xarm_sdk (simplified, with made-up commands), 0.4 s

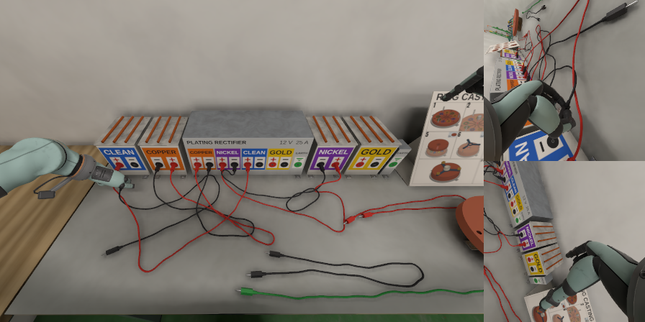R 470 -409 344, 11 -27 -96, 93 36 0, 61, tips 13 -11 103, 13 89 104, 5 37 63. L 523 362 52, 41 17 -89, 3 98 20, 1, tips 16 -30 90, 15 -49 92, 5 -38 52. Base. Head 0 34. Camera 181 0 509, 70 0 -71, 0 -100 0
right.set_servo_cartesian([469.6, -409.3, 343.8, 180.0, 17.1, 111.3])
right.set_gripper_position(642)
right.move_thumb(12.8, -10.6, 103.2)
right.move_index(13.0, 88.9, 103.9)
right.move_middle(5.0, 36.8, 62.5)
left.set_servo_cartesian([523.3, 361.7, 52.1, 167.2, 23.4, 172.8])
left.set_gripper_position(9)
left.move_thumb(15.7, -29.7, 90.1)
left.move_index(15.2, -48.5, 91.7)
left.move_middle(5.3, -37.9, 52.1)
base.move(0.0, 0.0, 0.0)
head.move(0.0, 34.4)

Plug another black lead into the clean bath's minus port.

right.set_servo_cartesian([470.8, -409.3, 343.2, 180.0, 17.0, 111.3])
right.set_gripper_position(638)
right.move_thumb(12.6, -10.3, 103.3)
right.move_index(13.4, 89.0, 104.2)
right.move_middle(4.8, 36.4, 63.2)
left.set_servo_cartesian([563.5, 362.3, 46.3, 167.5, 19.4, 168.0])
left.set_gripper_position(0)
left.move_thumb(17.7, -49.7, 77.6)
left.move_index(19.3, -29.5, 78.2)
left.move_middle(5.3, -38.6, 51.3)
